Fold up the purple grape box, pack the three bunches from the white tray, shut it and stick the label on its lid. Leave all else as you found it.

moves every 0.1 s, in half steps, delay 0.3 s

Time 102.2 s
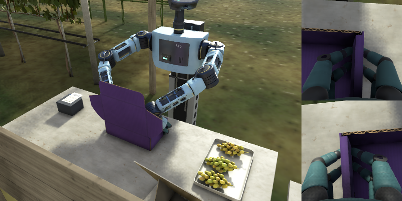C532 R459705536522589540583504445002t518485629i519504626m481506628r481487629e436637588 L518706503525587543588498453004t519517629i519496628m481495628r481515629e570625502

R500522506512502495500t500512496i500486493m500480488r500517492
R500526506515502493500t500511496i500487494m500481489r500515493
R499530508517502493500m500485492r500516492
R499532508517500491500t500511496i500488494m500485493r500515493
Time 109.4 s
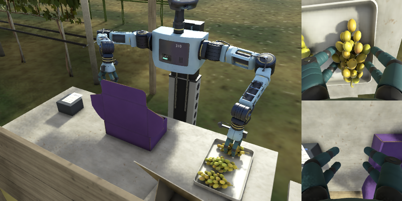C532 R438665560493599487587500451049t519467631i519533631m481533631r481467631e424618642 L602705464500600501559499581070t519547631i519461631m481464631r481538631e644619519

Lt500487500i500518498m500517497r500481497
Lm500517497r500484498
Lr500486498
hold
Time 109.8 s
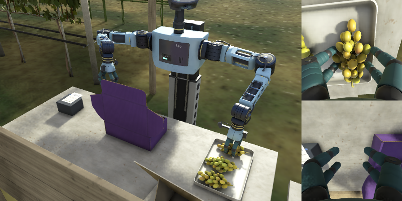C532 R438665560493599487587500451049t519467631i519533631m481533631r481467631e424618642 L602705464500600501559499581065t519545631i519463631m481466631r481536631e644619519

L500482502
L500448502
L500416500
R500498504 L500398500
L482398503504508498500
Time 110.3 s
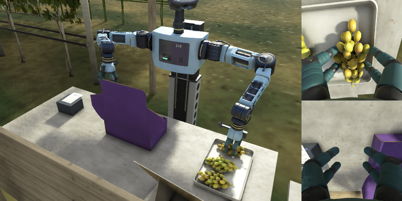C532 R438665560493599487587500451049t519467631i519533631m481533631r481467631e424618642 L602705464500600501559499581060t519543631i519466631m481468631r481533631e644619520

L447404508508524497500
L405414515512542497500
L370428522514554499500
L349442533514558501500
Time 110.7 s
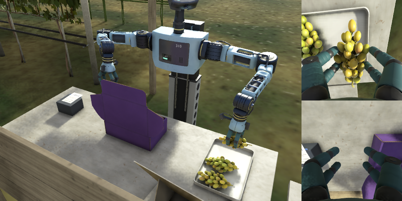C532 R438664561493599487587500451049t519467631i519533631m481533631r481467631e424618642 L602690464500600501559499580060t519542631i519467631m481469631r481533631e647618523

L340456542512558503500
L338464550510556507500
L337468556509556509500
L339472560507554511500
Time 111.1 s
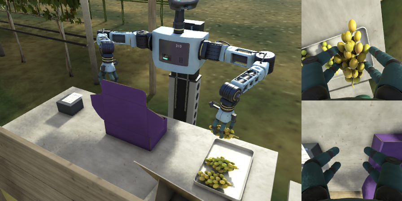C532 R438664560493599487587500451049t519467631i519533631m481533631r481467631e424618642 L583678467503600508578493562059t519542631i519467631m481469631r481533631e638613514

L341474564505552512500e395476458
L342478568505550514500
L344478572503550514500
L344480576503548516500
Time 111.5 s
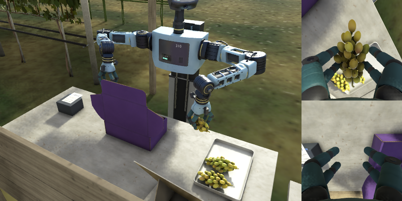C532 R438664561493599487587500451049t519467631i519533631m481533631r481467631e424618642 L557672475503599512594493533059t519542631i519467631m481469631r481533631e622609504

L346480579501546518500e389490488
L349482581500542520500e388496494
L351482585500542522500e390498502
L351484587500540524500e385500509
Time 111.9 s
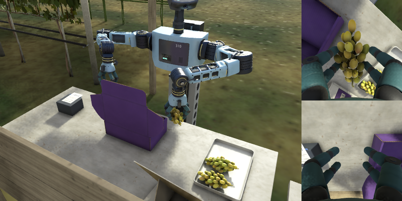C532 R438664561493599487587500451049t519467631i519533631m481533631r481467631e424618642 L530668487500599514600499505059t519542631i519467631m481469631r481533631e604606499

L353488589498538524500
L351494587498536526500
L351504585496534526500
L358520573496532526500e387524540
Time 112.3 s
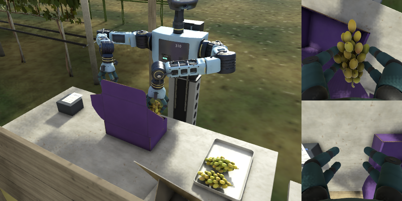C532 R438665561493599487587500451049t519467631i519533631m481533631r481467631e424618642 L505666500493599515598510480059t519542631i519467631m481469631r481533631e585605499

L371542556492528521500
L401562535493520515500
L439576513
L472568500
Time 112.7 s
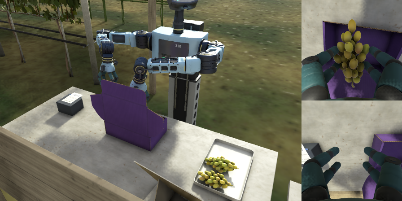C532 R438665561493599487587500451049t519467631i519533631m481533631r481467631e424618642 L480666514484597516589521461059t519542631i519467631m481469631r481533631e566608504

L494546496
L502520496498500504500
hold
hold
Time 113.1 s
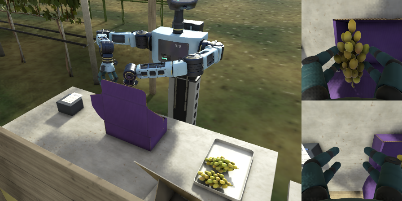C532 R438665561493599487587500451049t519467631i519533631m481533631r481467631e424618642 L466677518480597515584525452059t519542631i519467631m481469631r481533631e554615509

hold
hold
hold
L504498498
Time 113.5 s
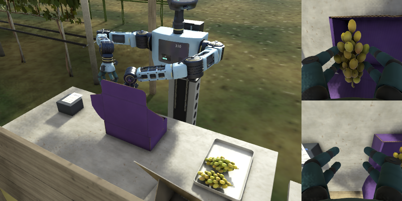C532 R438664561493599487587500451049t519467631i519533631m481533631r481467631e424618642 L466680518479597514584526452059t519542631i519467631m481469631r481533631e554616509

hold
hold
L504498500
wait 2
L502534500
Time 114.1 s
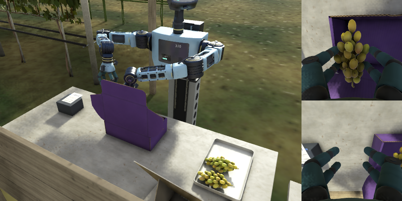C532 R438665561493599487587500451049t519467631i519533631m481533631r481467631e424618642 L466680518478597514584526452059t519542631i519467631m481469631r481533631e555616509

L500570498
L498596498e485548513
L498598496e485552515
L500588498e483546517
L502574500e487540515
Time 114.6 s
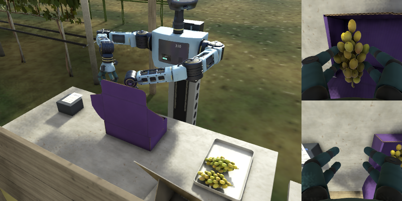C532 R438664561493599487587500451049t519467631i519533631m481533631r481467631e424618642 L466686517478597514584526452059t519542631i519467631m481469631r481533631e554619509

L504546502
L504524502
hold
hold
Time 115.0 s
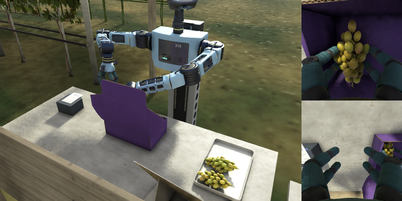C532 R438664561493599487587500451049t519467631i519533631m481533631r481467631e424618642 L466701517479597514584526452059t519542631i519467631m481469631r481533631e552626512

hold
L506494500t500493499i500510498m500510498r500491499
L508490499500500498500t500498500i500503500m500503500r500497500
L510488497498500498500t500501500i500499500m500499500r500501500
L510482495498500496500t500503500i500497500m500497500r500503500
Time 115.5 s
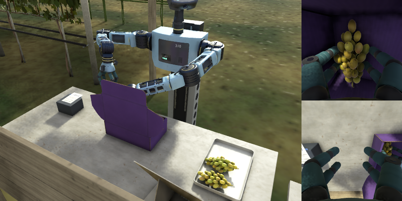C532 R438665561493599487587500451049t519467631i519533631m481533631r481467631e424618642 L466703517478597514584526452059t519542631i519467631m481469631r481533631e551628512

L514456495496500496500t500505500i500495500m500495500r500505500
L518426495496500494500t500516500i500480500m500477500r500522500
L524402496496500494500t500517500i500477500m500474500r500524500
Re500500498 L531396492497498492500t500509500m500480500r500518500e519438485
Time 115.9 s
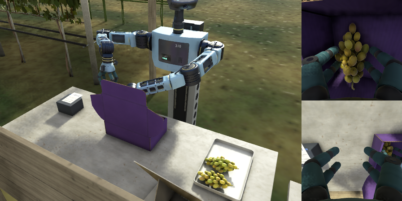C532 R438665561493599487587500451049t519467631i519533631m481533631r481467631e424618642 L467701516480597513584524452063t519544631i519465631m481467631r481535631e552627512

L552404478503488490500m500490499e536440477
L579418460509476487500
L611444438513466483500
L634464424514460479500
